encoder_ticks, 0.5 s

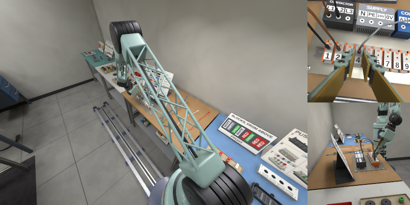R joints -11 59 89 -53 39 124, 940 8 80, 18 -48 -86, -93 -36 1, 18. Torso joints 227. Base. Head -20 44. Camera 57 182 861, 67 -25 -70, -34 -94 0
1920,2723,3063,1445,2492,3464,18,227,0,0,2048,1819,2549

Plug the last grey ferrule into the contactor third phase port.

1904,2681,3085,1477,2530,3367,18,228,0,0,2048,1820,2549
